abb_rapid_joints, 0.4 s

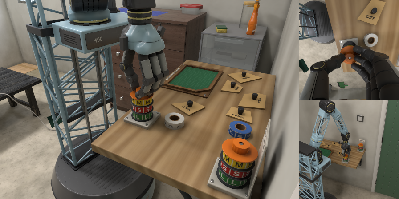R joints 25 17 9 140 -6 24 -12, 445 -121 115, -1 0 -100, 100 1 -1, 26, tips 0 -23 176, 30 20 177, 0 26 178, -30 19 177. Torso joints 542. Camera 834 -524 400, -57 64 -51, 75 66 0
MoveAbsJ [25.3,16.8,8.6,140.0,-6.3,24.1,-11.9], vmax, fine, tool0;
g_MoveTo 26.0;
Set_thumb [0.0,-23.4,175.6];
Set_index [30.3,19.9,177.3];
Set_middle [0.0,26.0,178.1];
Set_ring [-30.3,18.6,177.0];
Set_torso [541.7];

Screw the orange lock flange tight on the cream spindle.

MoveAbsJ [14.3,16.7,-3.0,139.9,2.2,24.2,26.0], vmax, fine, tool0;
g_MoveTo 11.2;
Set_thumb [0.0,-18.4,174.5];
Set_index [30.3,20.7,177.1];
Set_middle [0.0,20.3,176.8];
Set_ring [-30.3,18.8,177.1];
